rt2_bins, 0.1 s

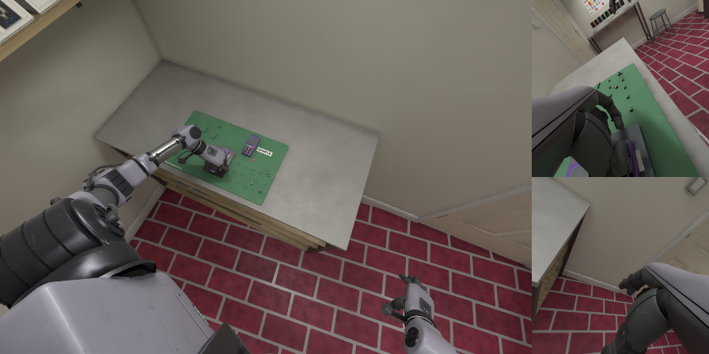R 428 -318 131, 0 0 -100, 100 0 0, 96, tips 15 -12 123, 26 105 124, 5 106 125, -16 106 122, -40 102 103. L 332 463 29, -2 -7 -100, -50 87 -5, 6, tips 16 -32 107, 22 -62 110, 5 -43 74, -11 -40 66, -27 -38 59. Base. Head 45 68. Camera 201 41 889, 27 27 -92, 70 -71 0

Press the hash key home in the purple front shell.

0 128 128 128 128 128 128 0 128 128 128 128 128 128 128 128 128 128 128 128 128 128 128 128 128 128 128 128 128 236 128 127 129 128 128 128 128 128 128 128 128 128 128 128 128 128 128 128 128 128
